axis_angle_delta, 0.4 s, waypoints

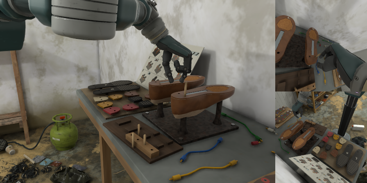R 496 -304 1032, 2 -1 -100, 89 -46 2, 7, tips 15 31 125, 16 63 126, 6 44 74, -10 40 66, -22 39 59. Base. Camera 51 -860 1226, 46 83 -32, 87 -49 0

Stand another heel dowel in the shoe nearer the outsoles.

position: -11.2 4.1 -11.6; rotation: 0.01 0.05 -1.00 20.1; gripper: 0.7; thumb: 0.0 0.0 0.0; index: 0.0 0.0 0.0; middle: 0.0 0.0 0.0; ring: 0.0 0.0 0.0; little: 0.0 0.0 0.0
